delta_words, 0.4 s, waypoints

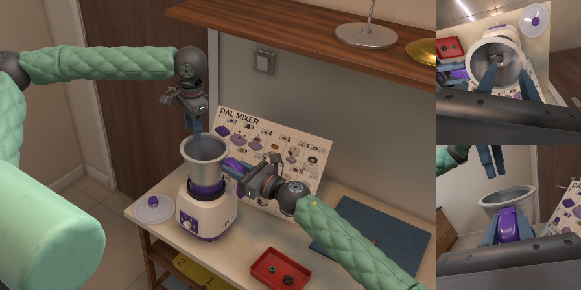R 34 750 881, -79 0 62, 62 0 79, 29. L -71 674 945, 0 100 0, -47 0 88, 42. Base. Camera 1039, 0 61 79, 100 0 0

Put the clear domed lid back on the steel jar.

R left 2 up 1 tipaway 0 close 29 L left 89 down 21 away 23 ccw 27 open 18 B500500500
